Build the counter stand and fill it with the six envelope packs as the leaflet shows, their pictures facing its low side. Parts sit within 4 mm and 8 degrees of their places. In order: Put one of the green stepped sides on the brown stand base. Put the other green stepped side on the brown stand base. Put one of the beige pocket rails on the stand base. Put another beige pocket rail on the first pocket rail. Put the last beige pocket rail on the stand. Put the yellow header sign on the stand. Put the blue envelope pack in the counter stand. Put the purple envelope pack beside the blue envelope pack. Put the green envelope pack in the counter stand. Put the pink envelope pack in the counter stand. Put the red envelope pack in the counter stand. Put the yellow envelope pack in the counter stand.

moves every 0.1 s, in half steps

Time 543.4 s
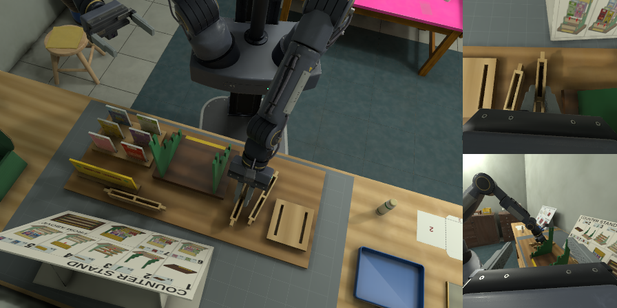C561 R448638406575507435435490424110e435606511 L517708327480585452408500539017e560603403

L519420533502532500500
L527416550500538500500
L532418565500538500500
L528426574500540500500
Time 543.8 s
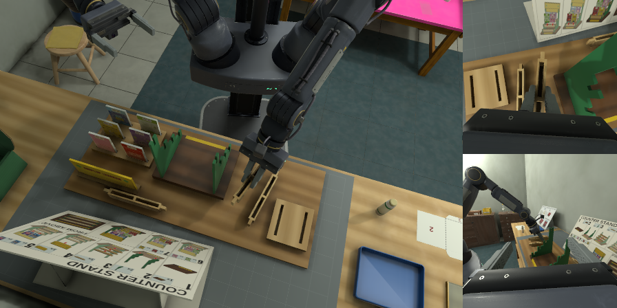C561 R449638406575507435435490424110e435606511 L522690337468585459421501562017e582593409

L519436578502540500500
L505450573502540500500
L494460567502540500500
L485468563502540502500
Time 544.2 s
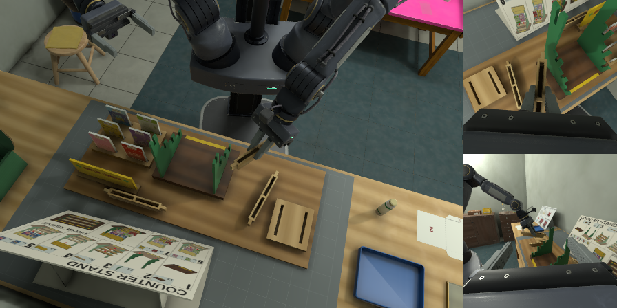C561 R449638406575507435435490424110e435606511 L524678352458586470443501582017e598589416

L475476556500540502500
L466484550500540500500
L457492546500540500500
L449502541502538500500
